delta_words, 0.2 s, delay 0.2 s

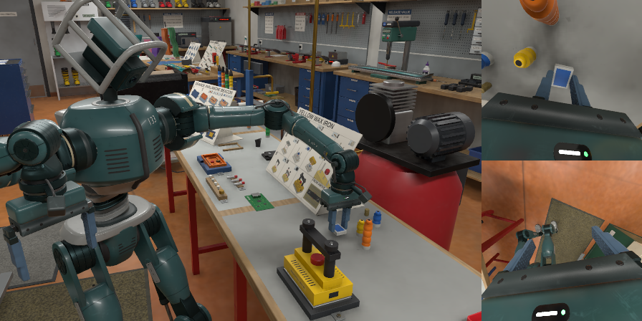R -322 390 563, 0 100 0, -65 0 -76, 110. L 287 593 993, 0 100 1, -94 0 -34, 33. Base. Camera 622, 0 36 93, 100 1 0

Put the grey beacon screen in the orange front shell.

R right 0 L left 36 up 48 near 7 ccw 11 close 33 B500500500
